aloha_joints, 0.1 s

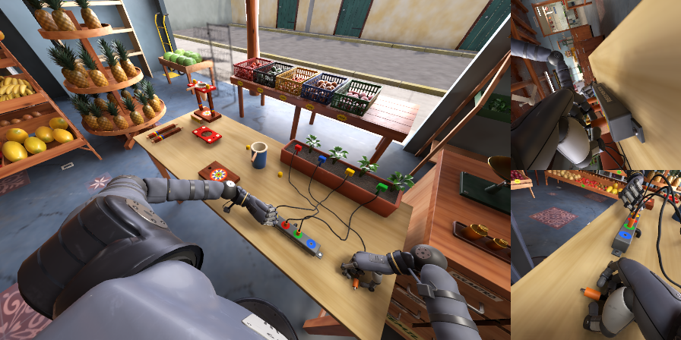R joints 25 22 -29 75 73 -98 -63, 410 -149 798, -42 -3 -91, -7 100 0, 16, tips 17 25 106, 17 69 108, 7 44 74, -10 40 66, -21 40 59. L joints 15 59 -51 96 -37 41 1, 444 183 853, 72 -53 -44, 58 82 -4, 3, tips 17 -34 106, 18 -58 108, 7 -45 63, -10 -43 56, -22 -42 51. Torso joints 765. Base. Camera 114 48 1477, 55 41 -73, 60 -80 0
[0.260, 1.037, -0.890, 1.672, -0.637, 0.711, 0.013, 0.03, 0.017, -0.034, 0.106, 0.018, -0.058, 0.108, 0.007, -0.045, 0.063, -0.010, -0.043, 0.056, -0.022, -0.042, 0.051, 0.440, 0.387, -0.507, 1.302, 1.276, -1.719, -1.102, 0.17, 0.017, 0.025, 0.106, 0.017, 0.069, 0.108, 0.007, 0.044, 0.074, -0.010, 0.040, 0.066, -0.021, 0.040, 0.059, 0.765, 0.000, 0.000, 0.000]

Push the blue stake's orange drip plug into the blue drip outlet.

[0.265, 1.034, -0.891, 1.667, -0.639, 0.713, 0.014, 0.00, 0.017, -0.036, 0.105, 0.019, -0.054, 0.107, 0.007, -0.044, 0.066, -0.010, -0.043, 0.058, -0.021, -0.041, 0.053, 0.438, 0.382, -0.511, 1.284, 1.270, -1.708, -1.117, 0.17, 0.018, 0.024, 0.106, 0.017, 0.069, 0.108, 0.007, 0.044, 0.074, -0.010, 0.040, 0.066, -0.021, 0.040, 0.059, 0.765, 0.000, 0.000, 0.000]
